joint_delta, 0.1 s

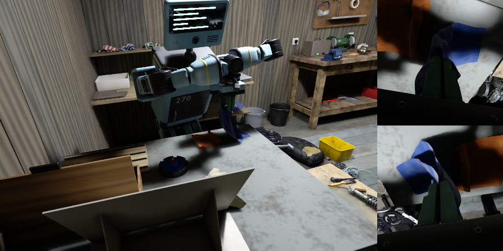R joints 132 7 -84 88 -74 97 91, 454 35 181, -8 1 -100, -16 -99 0, 3. L joints 145 25 -95 127 -77 81 -88, 365 53 157, 14 -3 -99, 16 99 0, 2. Torso joints 360. Base. Camera 1261 -553 558, -83 38 -42, 44 89 -7

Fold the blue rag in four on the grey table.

R527477517458514525482502 L522517525489529527482499 B500500500
